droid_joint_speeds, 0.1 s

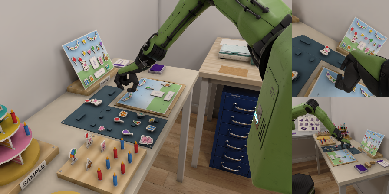R joints -53 119 91 -7 134, 523 -487 33, 8 7 -99, 97 -25 6, 7, tips 18 31 107, 18 62 108, 6 43 74, -10 40 66. Torso joints 622. Base. Camera 230 346 522, 21 -84 -51, -97 -24 -1

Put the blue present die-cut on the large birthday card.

[0.13, -0.08, 0.04, 0.28, -0.44, 0.88, -0.010, -0.053, -0.009, -0.009, 0.064, 0.002, 0.000, 0.000, 0.000, 0.000, 0.000, 0.000, 0.000, 0.000, 0.000, 0.00]
